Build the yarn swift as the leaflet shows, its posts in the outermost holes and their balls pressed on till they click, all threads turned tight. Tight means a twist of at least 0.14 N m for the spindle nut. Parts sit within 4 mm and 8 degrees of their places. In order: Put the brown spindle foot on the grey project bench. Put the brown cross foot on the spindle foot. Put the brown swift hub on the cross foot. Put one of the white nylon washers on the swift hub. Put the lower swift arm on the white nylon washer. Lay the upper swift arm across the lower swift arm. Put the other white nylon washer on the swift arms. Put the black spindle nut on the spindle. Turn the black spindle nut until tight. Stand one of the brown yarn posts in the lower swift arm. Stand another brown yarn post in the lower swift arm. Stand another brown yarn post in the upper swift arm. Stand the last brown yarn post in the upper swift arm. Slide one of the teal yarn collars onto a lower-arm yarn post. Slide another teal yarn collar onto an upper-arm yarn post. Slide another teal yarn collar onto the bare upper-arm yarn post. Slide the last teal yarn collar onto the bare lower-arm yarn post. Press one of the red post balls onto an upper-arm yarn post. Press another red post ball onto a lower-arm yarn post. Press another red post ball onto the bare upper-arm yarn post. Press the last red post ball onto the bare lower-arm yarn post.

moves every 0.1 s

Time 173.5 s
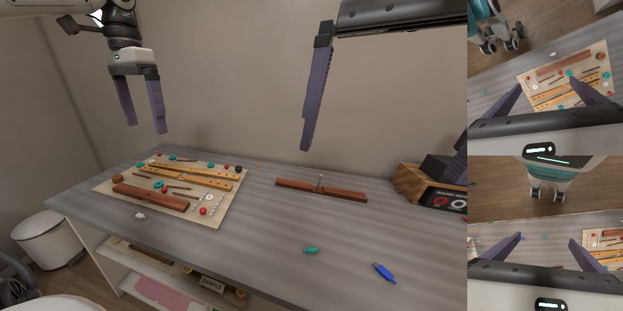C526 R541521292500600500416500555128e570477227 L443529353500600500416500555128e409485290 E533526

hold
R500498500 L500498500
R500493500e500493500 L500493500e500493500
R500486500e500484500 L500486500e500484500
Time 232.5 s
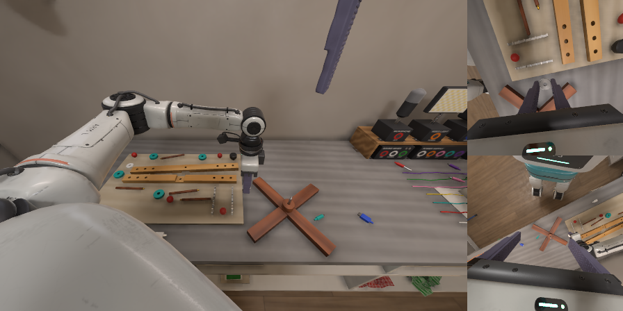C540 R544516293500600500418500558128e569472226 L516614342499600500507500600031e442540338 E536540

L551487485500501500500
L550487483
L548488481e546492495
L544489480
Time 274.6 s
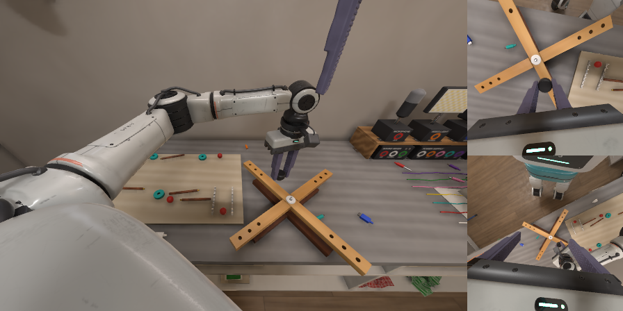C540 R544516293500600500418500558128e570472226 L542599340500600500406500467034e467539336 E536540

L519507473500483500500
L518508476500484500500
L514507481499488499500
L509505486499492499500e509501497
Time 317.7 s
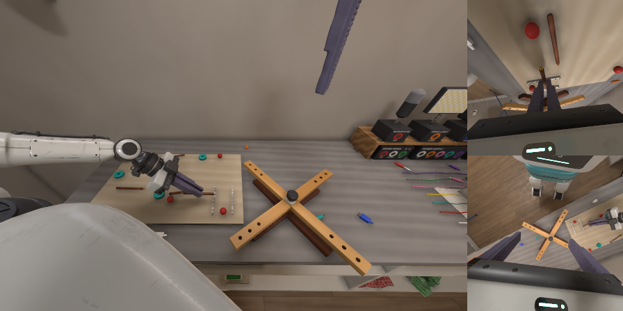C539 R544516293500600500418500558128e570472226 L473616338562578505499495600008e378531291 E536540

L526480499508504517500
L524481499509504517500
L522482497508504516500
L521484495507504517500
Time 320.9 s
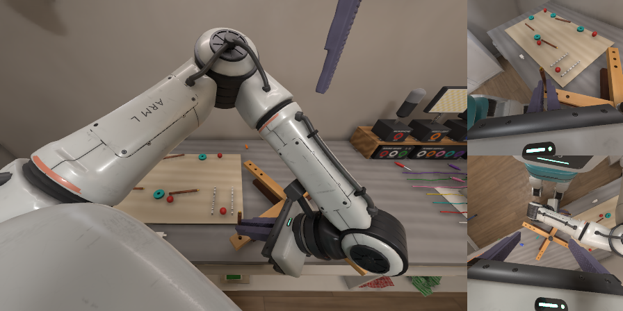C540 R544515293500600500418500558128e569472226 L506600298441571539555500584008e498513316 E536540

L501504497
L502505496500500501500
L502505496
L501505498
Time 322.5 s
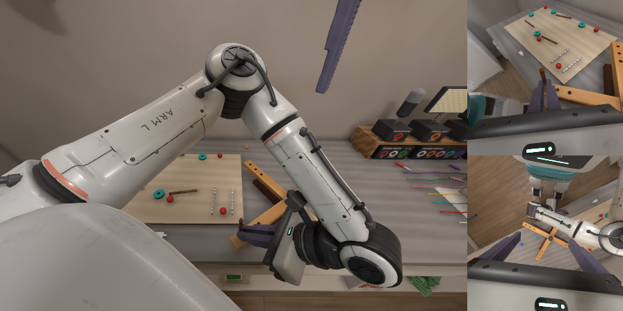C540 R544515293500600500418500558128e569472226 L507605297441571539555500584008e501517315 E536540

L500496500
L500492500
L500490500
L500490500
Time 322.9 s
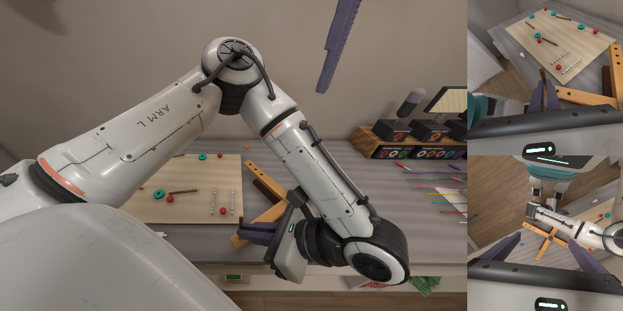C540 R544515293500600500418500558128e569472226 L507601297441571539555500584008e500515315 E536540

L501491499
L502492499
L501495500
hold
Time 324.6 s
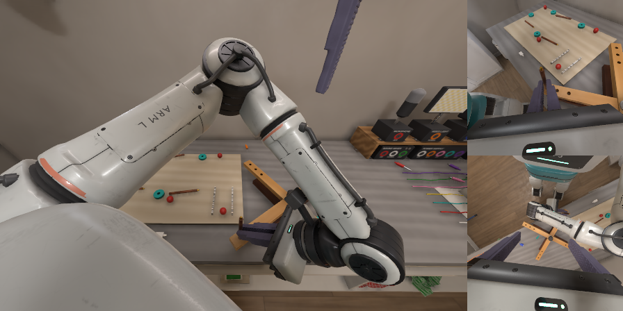C540 R544515293500600500418500558128e569472226 L507604297441571539555500584008e500515315 E536540

L501501500
L501501500
L501502499
L500503499
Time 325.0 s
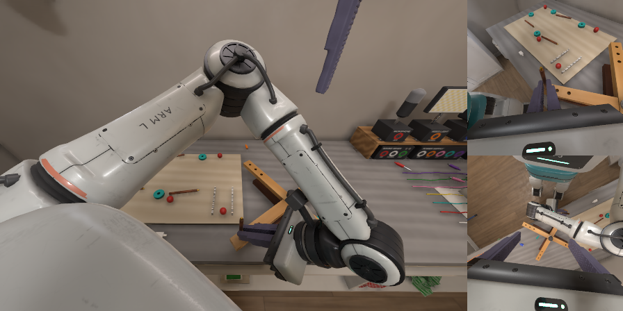C540 R544515293500600500418500558128e569472226 L507604297441571539555500584008e501516315 E536540

L499503500
L498502500
hold
hold
hold
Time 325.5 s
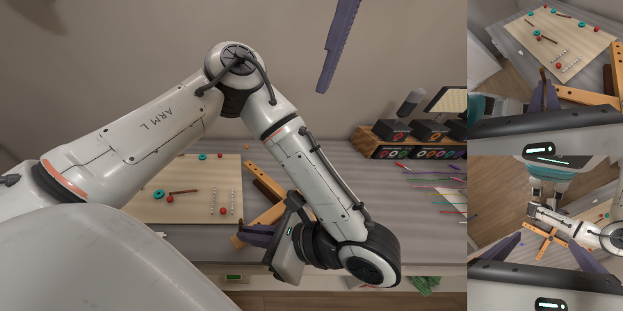C540 R544515293500600500418500558128e569472226 L507605297441571539555500584008e501516315 E536540

L500495500
L500491500
L500490500
L501491500
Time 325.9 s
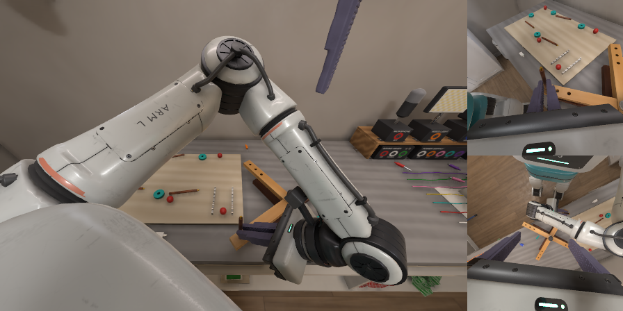C540 R544515293500600500418500558128e569472226 L507602297441571539555500584008e500515315 E536540

L501491500
L502492499
L501495499
hold
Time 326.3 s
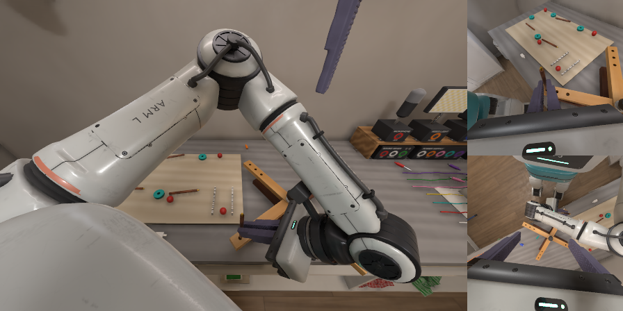C540 R544515293500600500418500558128e569472226 L507599297441571539555500584008e499513315 E536540

L499502501
L499505501
hold
L500502500
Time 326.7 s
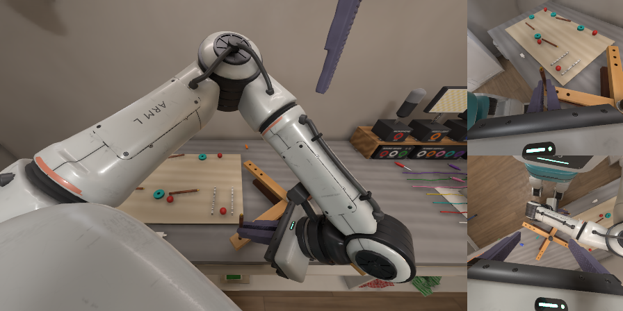C540 R544515293500600500418500558128e569472226 L507600297441571539555500584008e499514315 E536540

hold
hold
hold
L499502499
L498505499
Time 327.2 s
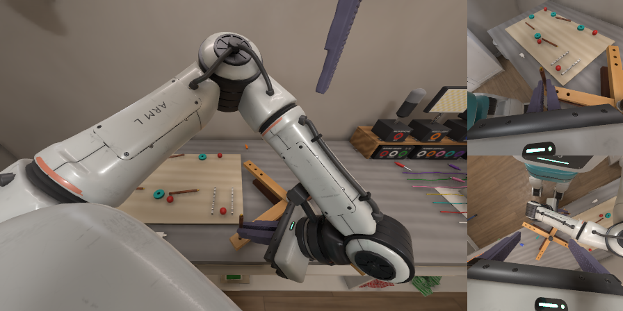C540 R544515293500600500418500558128e569472226 L507601297441571539555500584008e499514315 E536540

L499507499
L500506500
L501504501
L502503502
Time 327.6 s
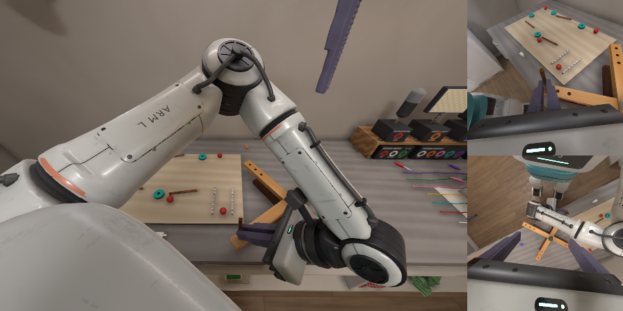C540 R544515293500600500418500558128e569472226 L506603297441571539555500584008e500516315 E536540

hold
L501502500
hold
L501502499
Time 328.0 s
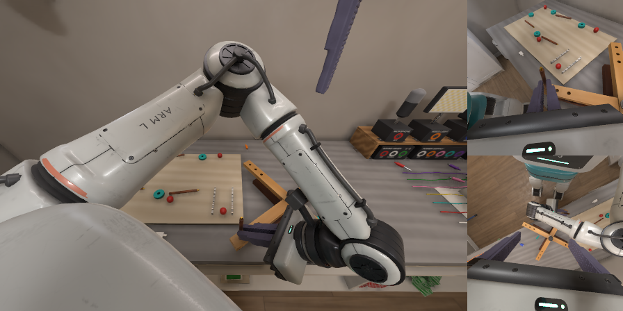C540 R544515293500600500418500558128e569472226 L507604297441571539555500584008e501516315 E536540

L499502499
L498503499
hold
hold
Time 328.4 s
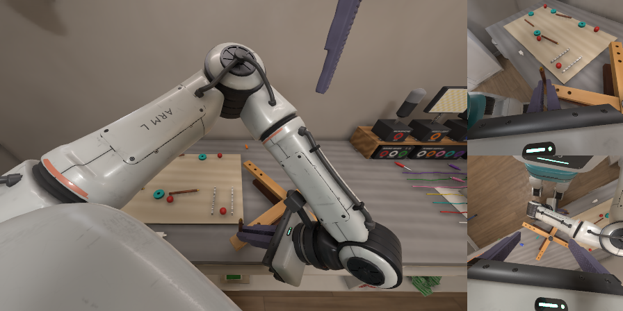C540 R544515293500600500418500558128e569472226 L507605297441571539555500584008e501517315 E536540

hold
L500496500
L500492501e498492499
L500490501
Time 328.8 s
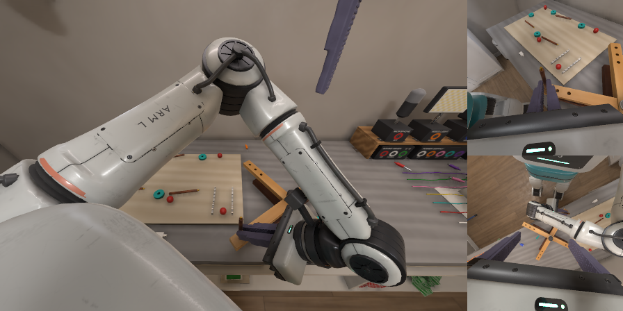C540 R544516293500600500418500558128e569472226 L507603297441571539555500584008e500515315 E536540

L501491500
L502491499
L502491499
hold
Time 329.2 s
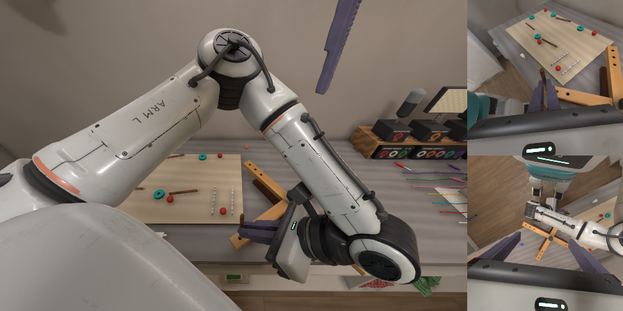C540 R544516293500600500418500558128e569472226 L507599297441571539555500584008e499513315 E536540

hold
L499502501
L499504501
L499504501
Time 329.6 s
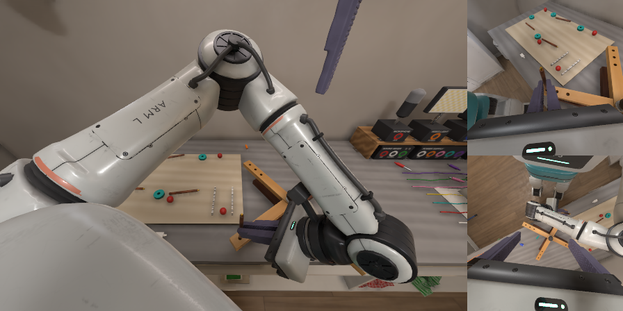C540 R544516293500600500418500558128e569472226 L507600297441571539555500584008e499513315 E536540

hold
hold
hold
L499503499
L498506498
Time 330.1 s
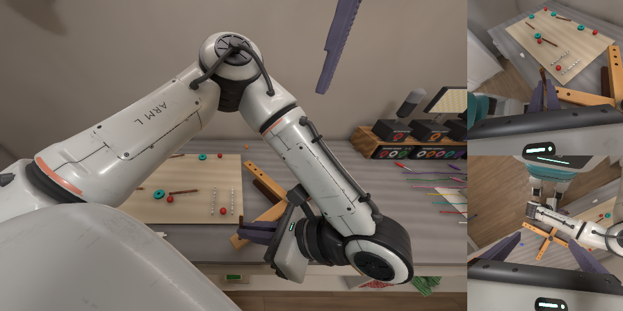C540 R544516293500600500418500558128e569472226 L507601297441571539555500584008e500514315 E536540

L498507499
L500506500
L501505501
L502503502
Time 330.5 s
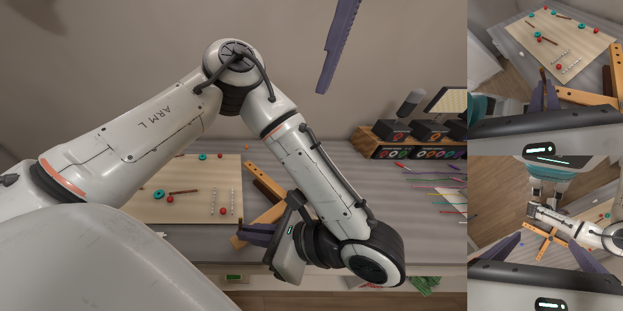C540 R544516293500600500418500558128e569472226 L506604297441571539555500584008e500516315 E536540

L502502501
hold
L501501499
L500502499
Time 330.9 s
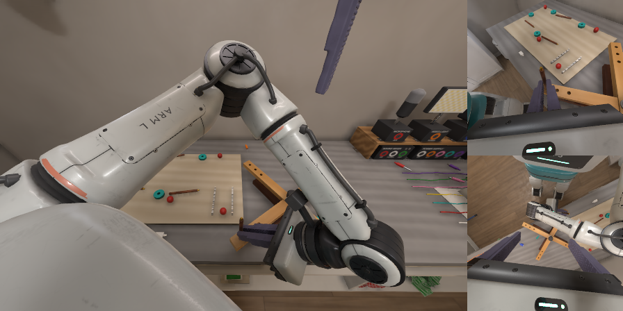C540 R544516293500600500418500558128e569472226 L507604297441571539555500584008e501516315 E536540

L499503499
L498503500
hold
hold
hold
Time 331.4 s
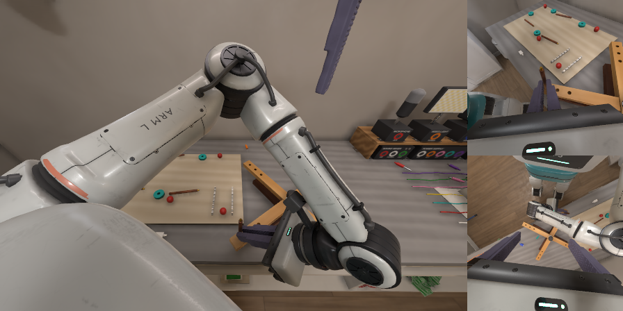C540 R544516293500600500418500558128e569472226 L506605297441571539555500584008e501517315 E536540

L500502500
L500504500500500501524
hold
L500501500
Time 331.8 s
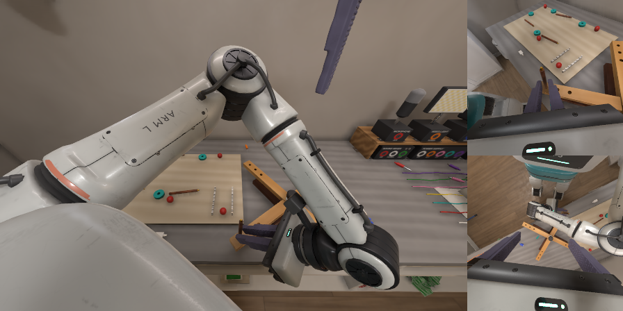C540 R544516293500600500418500558128e569472226 L506606297441571539555500584027e501518315 E536540

hold
L501499500
L506490496
L512482495
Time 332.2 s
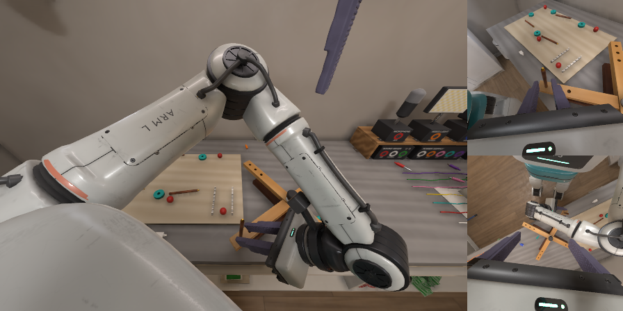C540 R544516293500600500418500558128e569472226 L508604296441571539555500584032e502517314 E536540

L520482505499499499500
L523487519499496497492e496493501
L515497534500493496500e486495511
L501506542500491495500e477499520
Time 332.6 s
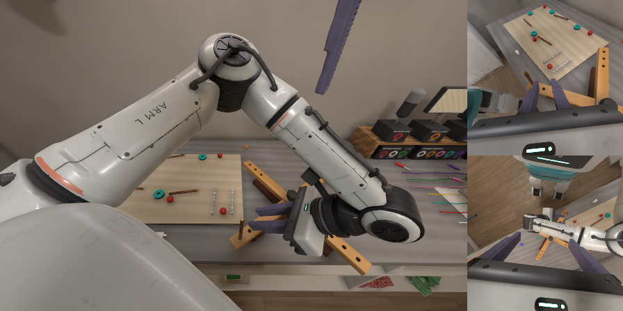C539 R544516293500600500418500558128e569472226 L515600306441574534548499588032e499514316 E536540

L480510538499490494500e464498527
L463511531499489493500e452495530
L455510526499488494500e447495528
L453510525499488495500e446497523
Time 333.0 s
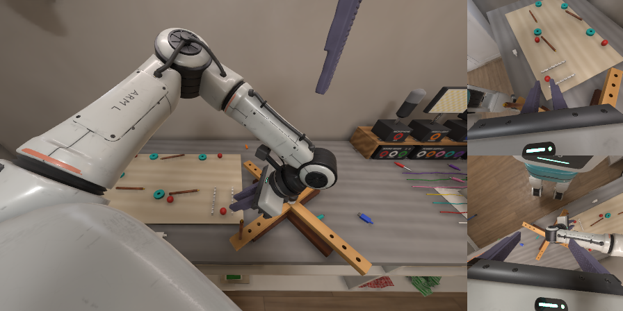C540 R544516293500600500418500558128e570472226 L499604320443580522532497595024e480513328 E536540

L454510525500488495500
L454510525499487495500
L454509525499487496500e440510512
L454509525499488497500e439516508
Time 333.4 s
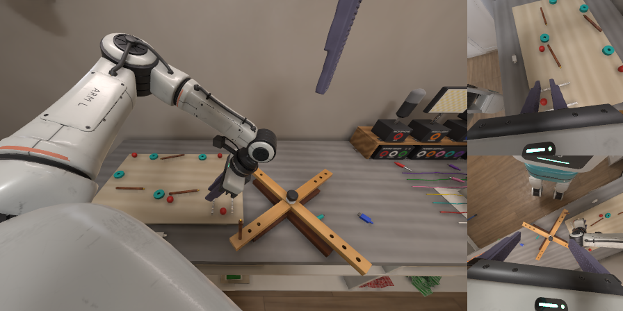C540 R544516293500600500418500558128e570472226 L479609331446584510513497599024e453515335 E536540

L454510525499488498500e441516502
L455510525498487498500e442519497
L456509524498487498500e447519493
L458508523499488499500e456518491
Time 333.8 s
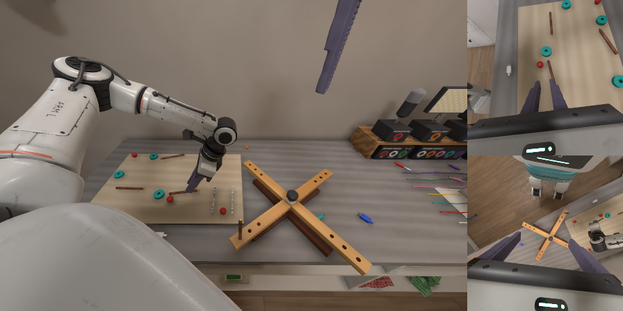C540 R544516293500600500418500558128e570472226 L459613341449586496493500600024e428523334 E536540

L466506519500491499500e467516491
L476505513500494500500e478511493
L488505506
L497504502
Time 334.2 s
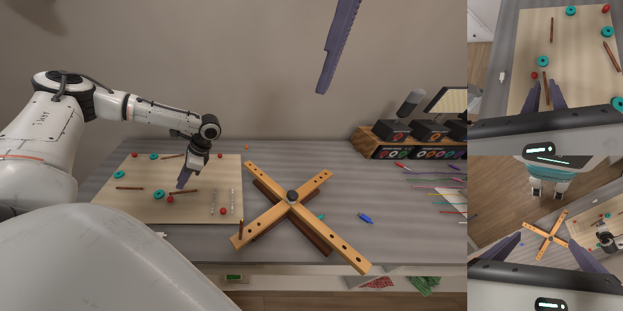C540 R544516293500600500418500558128e570472226 L450615346450586492485500599024e417528331 E536540

L501503500500500500500
L501502500
hold
hold
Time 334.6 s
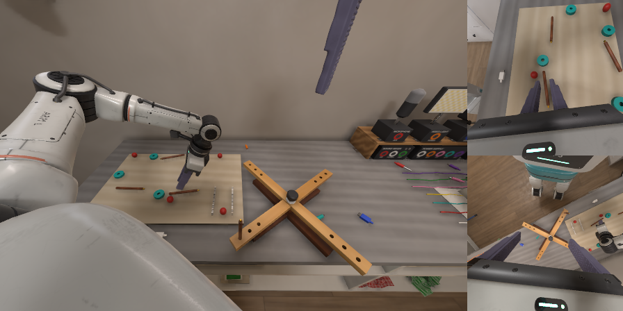C540 R544516293500600500418500558128e569472226 L450616346450586492485500599024e418528331 E536540

hold
hold
L499508499
L499517498
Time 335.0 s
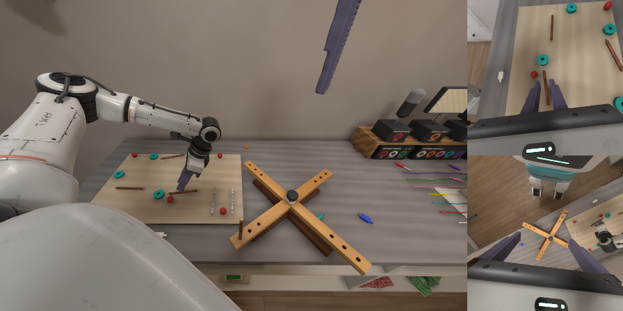C539 R544516293500600500418500558128e569472226 L450618346450586492485500599024e418529331 E536540

L499520499
L500520500e502512502
L500515500e500511501
L500510500
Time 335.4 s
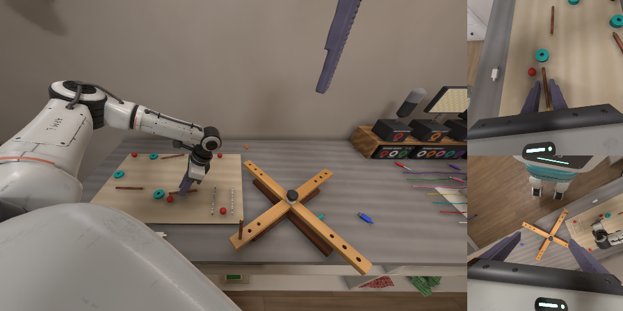C540 R544515293500600500418500558128e569472226 L450626346450586492485500599024e419533332 E536540

L500505500
hold
L500500500501500500476
hold
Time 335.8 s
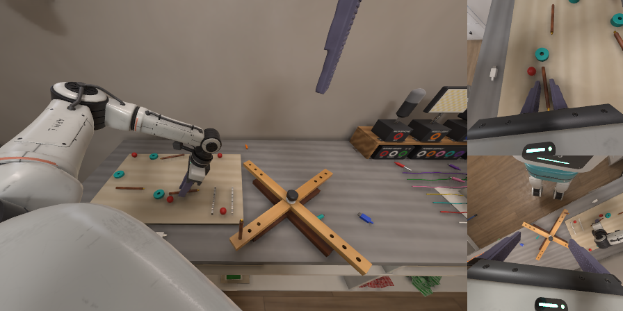C540 R544515293500600500418500558128e569472226 L450626346450586493485500599024e419534332 E536540

hold
hold
hold
hold
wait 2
